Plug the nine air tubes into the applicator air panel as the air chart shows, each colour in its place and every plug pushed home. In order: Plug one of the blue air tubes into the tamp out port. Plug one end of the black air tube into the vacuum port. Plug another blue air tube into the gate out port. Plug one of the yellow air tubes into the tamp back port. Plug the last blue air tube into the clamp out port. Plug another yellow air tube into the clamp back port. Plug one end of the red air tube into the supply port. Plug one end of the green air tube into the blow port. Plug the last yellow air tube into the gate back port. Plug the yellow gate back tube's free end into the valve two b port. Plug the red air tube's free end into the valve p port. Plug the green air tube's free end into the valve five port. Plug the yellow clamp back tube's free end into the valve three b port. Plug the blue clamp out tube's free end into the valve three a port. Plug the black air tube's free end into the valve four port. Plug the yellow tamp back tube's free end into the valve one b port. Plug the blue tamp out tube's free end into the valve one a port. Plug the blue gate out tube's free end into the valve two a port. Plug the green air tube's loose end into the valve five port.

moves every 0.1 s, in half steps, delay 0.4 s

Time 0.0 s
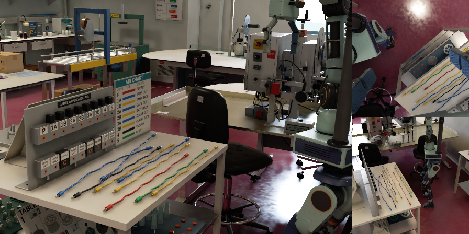C515 R592543638498600491421493439138e657499699

hold
B500501501
B501503502
B502507504
B503511506
B503514508
B504517510
B505520512
B506523514
B506525515
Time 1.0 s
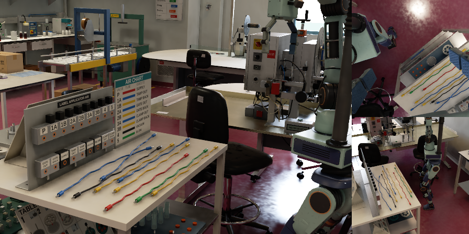C515 R590543636498600491422493438138e655499698

B507528516
B507531518
B508533520
B508534520
B509536521
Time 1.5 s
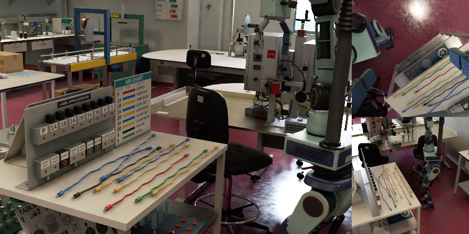C515 R581543627499600491425493434138e643499692

B509537522
B509538523
B509539523
B509539523
B509540524
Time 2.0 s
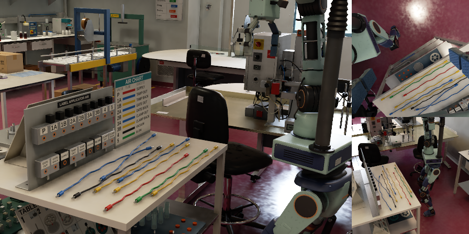C515 R569543613499600491430493429138e626499682

B509539523
B509539523
B509537522
B509537522
B508535521
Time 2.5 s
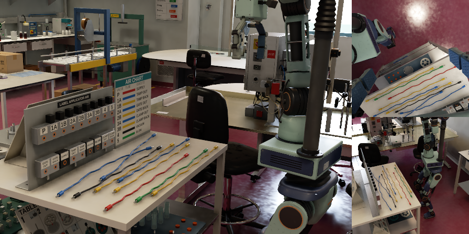C515 R556543594500600491437493423138e607499668

B508533520
B508531518
B507529517
B506527516
B506524515
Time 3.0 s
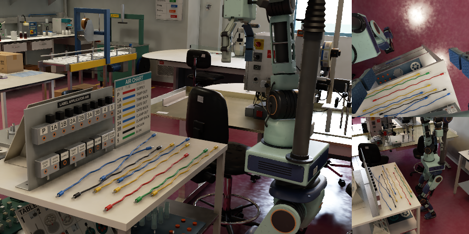C515 R545543575501600491443493418138e590499653

B505522513
B505518511
B504515509
B503512507
B502509505
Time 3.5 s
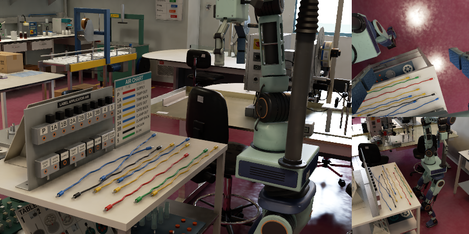C515 R538543560502600491449493414138e577499640

B501505503
hold
hold
hold
R500510500e500510500
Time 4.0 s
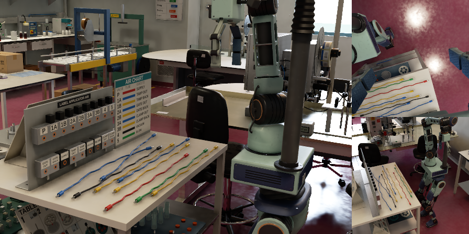C515 R535543552502600491451493413138e572499634

R500526500e500526500
R500540500e500538500
R500550500e499542502
R500552500e499542504
R500546500e499542502
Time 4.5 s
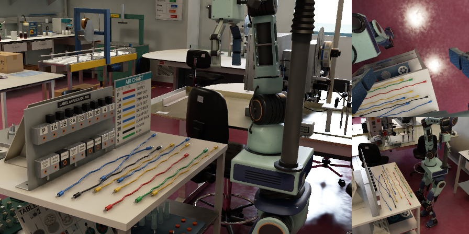C515 R535543552502600491452493413138e571500634

R500538500e501540498
R500540500e501542498
R500540500e500542500
R500530500e499540496
R500516500e501528496
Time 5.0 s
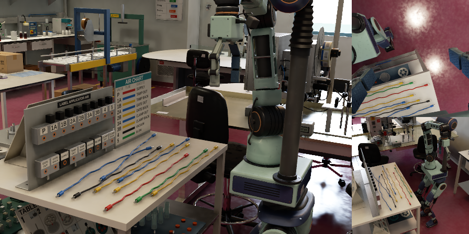C515 R535556552502600491451493413138e571511634

hold
R500500500
hold
hold
R505522512501494502460
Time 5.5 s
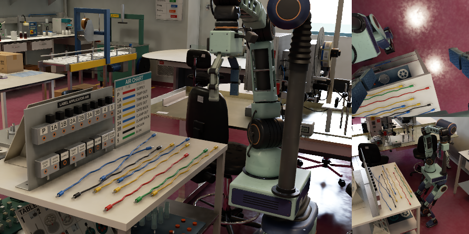C515 R535565552502600491452493413138e571521634

R512548524501486504460
R518572540500478506460e473518576
R516590554502472509460e467528590
R500592566501468511460e468536595
R477586575499466510460e470542593
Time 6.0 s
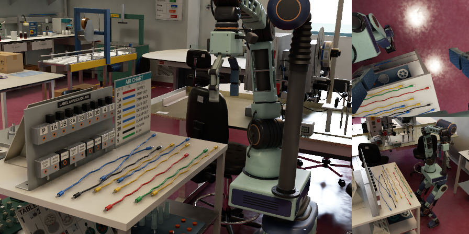C515 R535567553501600491453493412138e571521635

R453568580499466510460e474546588
R432556583499468510460e475550584
R421544582499470510468e476554579
R418540579499470510500e478556573
R416538579497470510500e481562569
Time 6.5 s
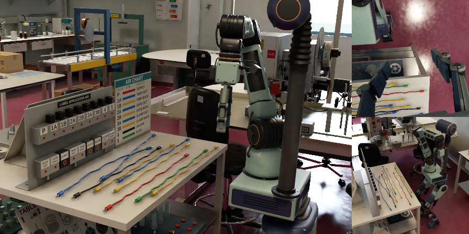C515 R536589568495599491478490403077e563529659

R416538581497470510500e482566566
R416538581497470510500e484572564
R416538581497472510500e486574558
R413540582497472510500e487578555
R414540580497470512500e487580548
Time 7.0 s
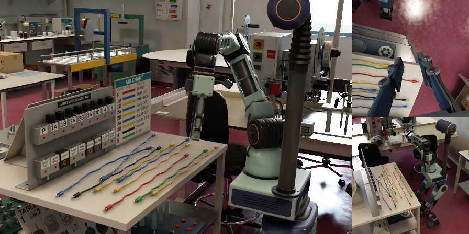C515 R518600588489599487506488401031e557545681

R414538578495470509500e496566538
R415538583495472509500e509542527
R415538583494472509500e514520516
R418536579494472509500e509508506
R415538583494472509500e498506501
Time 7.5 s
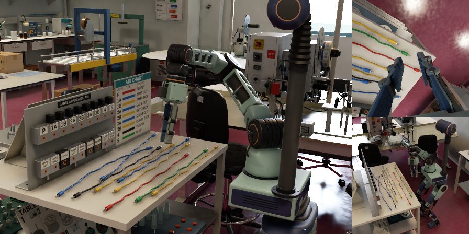C515 R493611612485596478538485409031e552567696

R413538582494470509500e483506495
R413538582492470508500e467516493
R414536580492472506500e454520487
R415536583492472506500e442514478
R416538579492472506500e431526473
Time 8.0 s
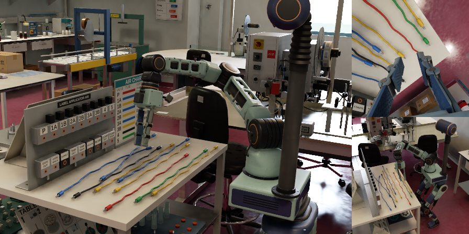C515 R470622634486594467562483424031e553575701

R421552561492470506500e421534464
R431568541490470506500e418540457
R458566511493476504500e443532468
R482552489497484503500
R495524486
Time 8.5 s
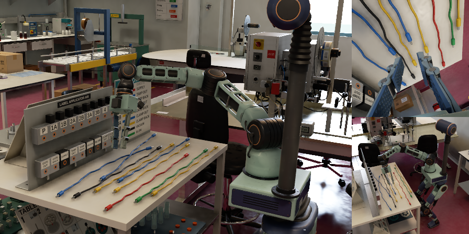C515 R448632656492589456582481447031e538581697

R497506495501500502500
R499498502
hold
R499502498500500500488
R493512488e492496492
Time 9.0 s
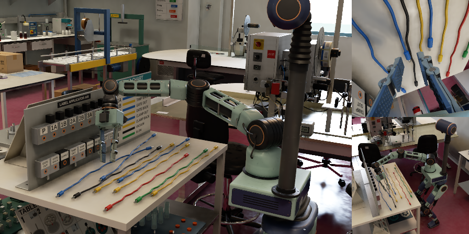C515 R438647659500586450592480465031e525590690

R487526480e487494486
R484534475
R488534476
R493530479
R498526483
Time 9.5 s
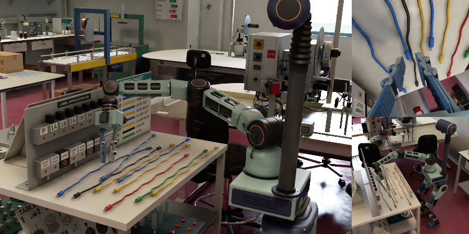C515 R437648659499587450592481465020e525589690

R500524485
R499522487
hold
R501504498
hold
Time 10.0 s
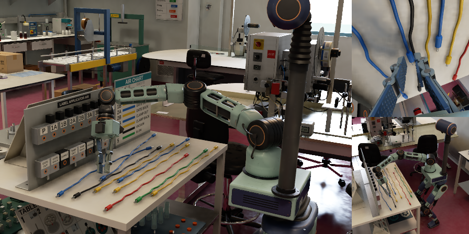C515 R434656653499587450592481465019e522592688

R500500500500502500481
hold
hold
hold
hold
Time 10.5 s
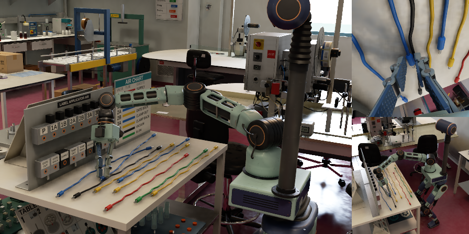C515 R434659651499587450592481465019e522593688

hold
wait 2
R499492502501510502500
R497480503501524502500
R498464506503538505500
R496454505503548505500
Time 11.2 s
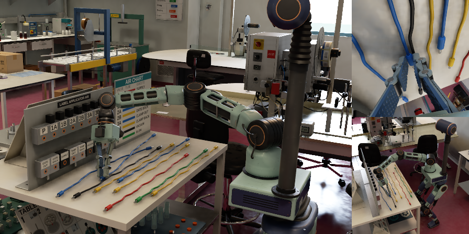C515 R434659651498587450591481464013e522593688

R497450503503554505500
R495452503503556505500
R490460497505556505500
R486466492505558505500e531408463
R483472487507556504500
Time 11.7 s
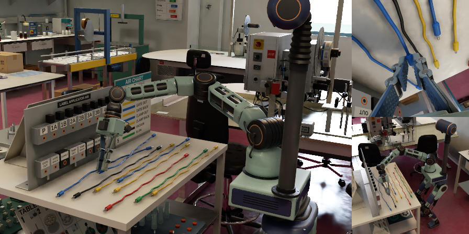C515 R434651652480587455576485437013e531584693

R481476486508556502500
R477484492508558502500
R475494501508558502500e481438418
R470504510508558502500e470468436
R466514518508558500500e459492452
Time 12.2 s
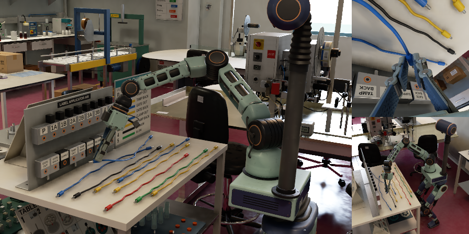C515 R431642650458588476534491406013e542561686

R466520520508556500500e451508460
R468520520508552500500e449518465
R475516516508544500500e454530485
R483512510506532502500e467538508
R490506508502518501500e480528511
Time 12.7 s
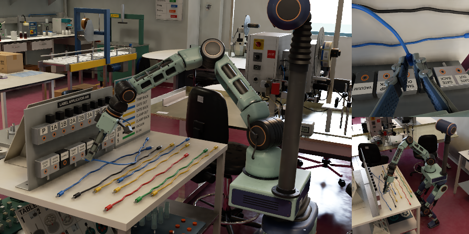C515 R423643651453588506481496402013e535548668

R497502503e495510505
Re499502502
hold
hold
hold
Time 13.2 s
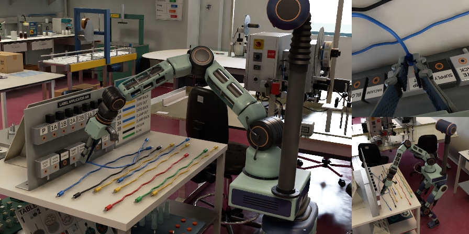C515 R418646655457587522453500412013e525555666

hold
R492496498
R485494496
R486496498
R491500504
R490500506
R486500506
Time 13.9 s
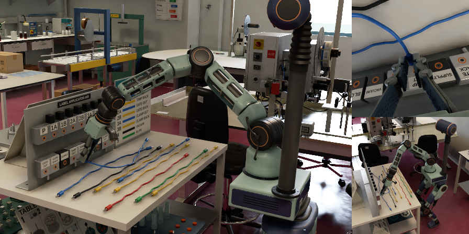C515 R417645654457587522454500411013e524556666

R481500507
R478502511502500501500
R476502512503500505500
R476502512502500507500
R471500515
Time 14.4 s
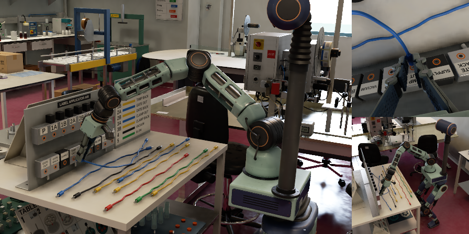C515 R413645656457588522453500412013e522559667

R471502517504500507500
hold
hold
R490502506499500504500
R498500501498500499500
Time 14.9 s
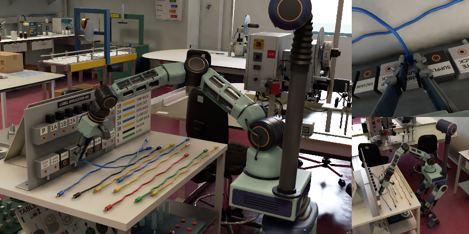C515 R410645657457587523453500412014e520565669

R502500501
R504500499
hold
hold
hold
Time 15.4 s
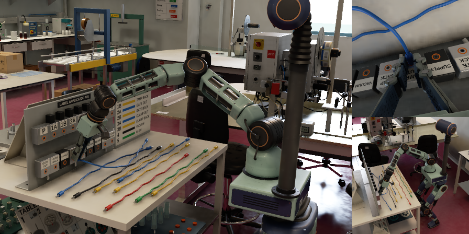C515 R410645657457587523454500411013e519566670

hold
R500500500500500500500
hold
hold
hold
hold
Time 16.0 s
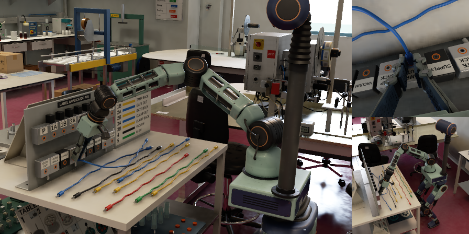C515 R410645657456587523454500411013e520566670

R502500501500500500513
hold
hold
hold
hold
hold
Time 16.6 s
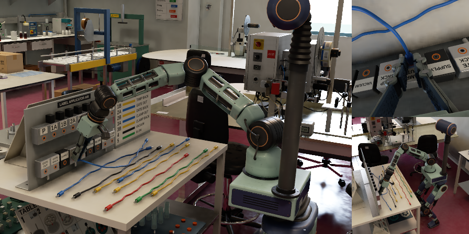C515 R410645657456587523454500411016e520566670

R505490495
R515474490
R536462481498496499500
R562460469499492498500
R581468460499488498500
R594478453499486498500
R598484452499484498500
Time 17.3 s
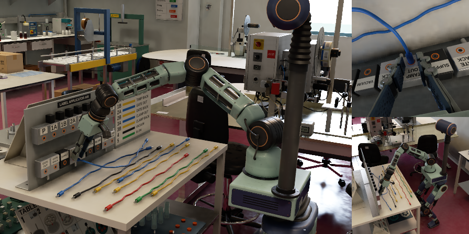C515 R411643656456587523454500411026e521564670

R596486452499484498500
R597488450499484498500
R597488450499484498500
R580490458499488498500
R558494468499490498500
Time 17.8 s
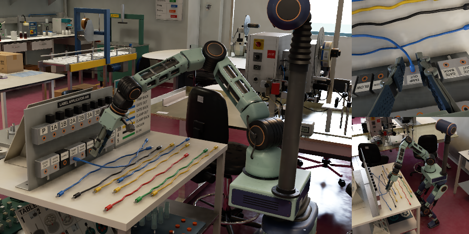C515 R433635645454587517464500407026e538549673

R536496481e523496506
R517498492499498498500e508504510
Re498504506
hold
hold
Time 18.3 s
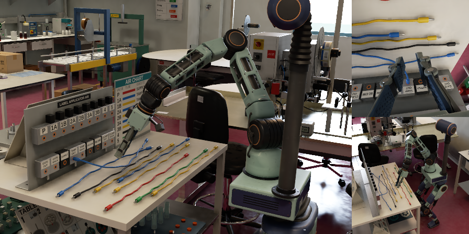C515 R454633634453587512476500403026e555539671

hold
R499496502
R499490502500498500500
R500482506e516492496
R502476509499498502500e523488492
R502470509501498504500e527486493
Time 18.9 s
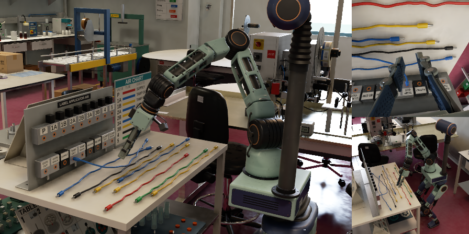C515 R458632632454588511477500403026e556539672

R503464511501498504500e529486491
R503458511501498502500e534484489
R503452511503496505500e537482485
R506450510503494505500e542480483
R508448510503494505500e544478475
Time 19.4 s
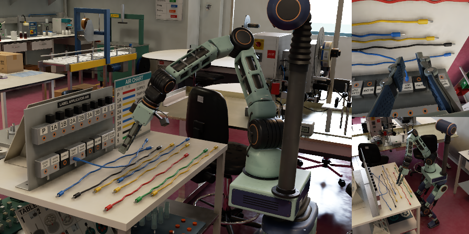C515 R458627634452587510479500402026e560537671

R508448508505494504500e543478470
R509448505507492504500e542478466
R508446500507490504500e543476458
R509450498507490504500e540476453
R506454493510488503500e535478449
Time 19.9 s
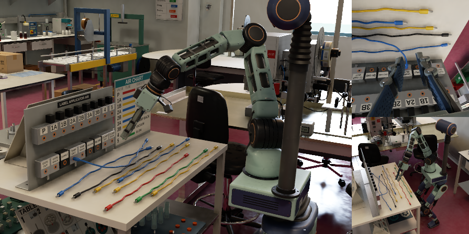C515 R460614636448585510483502401026e572532667

R505460489510488501500e528480443
R504468485510488501500e523480440
R501476482511486499500e517482438
R498484479511484499500e507484438
R494494476509484496500e498488439
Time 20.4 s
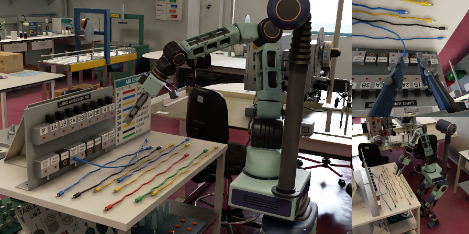C515 R462601636445583511493509401026e582526655

R490504475508484494500e490490439
R488512476508484494500e482492443
R484520477506484493500e475494448
R482528476504484493500e467496454
R479536478502484492500e463500463
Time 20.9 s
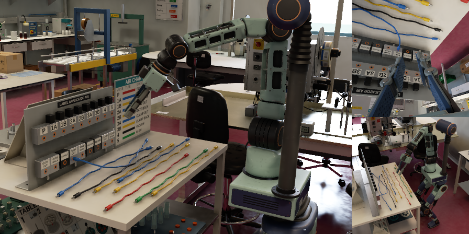C515 R462596631444582512506518402026e586521639

R478540482500486492500
R478544483498486491500
R478546483498486493500
R477548487495486495500e453506491
R477546492493488494500e454508502
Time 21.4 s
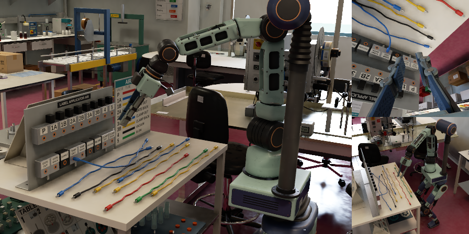C515 R457603624449586508522522405026e578520625

R477548494491488494500e450510507
R477548492491490495500e454510508
R481538495490492497500e462510510
R482534499490492499500e465510515
R484530500490492499500e469508516
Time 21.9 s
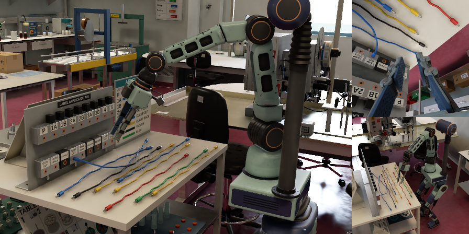C515 R451615621455589499535517408026e566522621

R486526498490494499500e472508517
R486524498492496500500e477510516
R487518501492498500500e481508516
R489514501493498502500
R491510502495498503500
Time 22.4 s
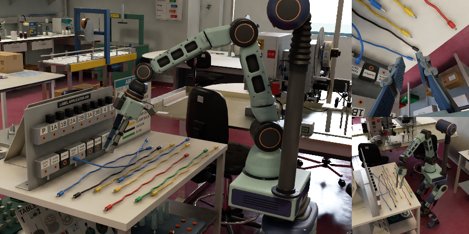C515 R446625620458590488542508410026e555524624

R496508501496498501500
R496504501
R498502501
hold
hold
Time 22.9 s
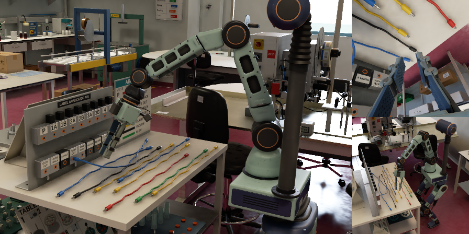C515 R442630620458589480545501411026e550526628

R484498491500494500505
R465498482500484500500
R445514489500468500500
R434534499500454500500
R439558504500448500500
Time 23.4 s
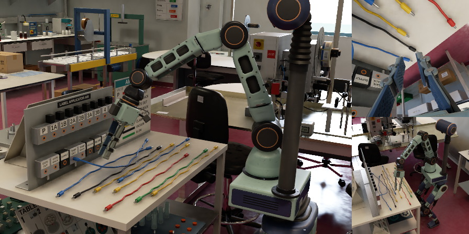C515 R442631620458588479546500411026e549527628

R454572500500450500500
R473564499498460499500
R488550499499470502500
R496528499499486502500
hold
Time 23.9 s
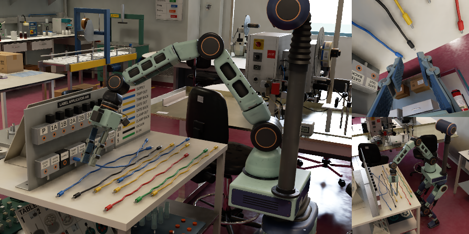C515 R427640618469589465575500434031e531537636

hold
hold
R494518492500498500500
R488536482500494500500
R486548475500494500500
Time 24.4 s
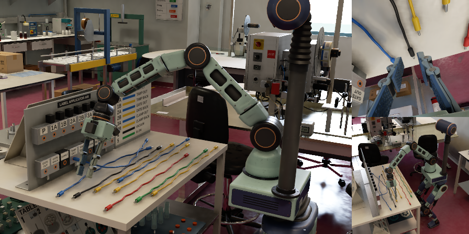C515 R424648618476588459586500448031e520547641

R486548475500496500500
R489540480502496501500
R492532485
R495526486
R495524488
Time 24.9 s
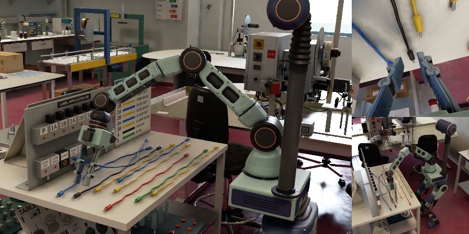C515 R422656614477588459587499451031e516551641

R496514493
R497508497500500500469
hold
hold
R496508499499502502500
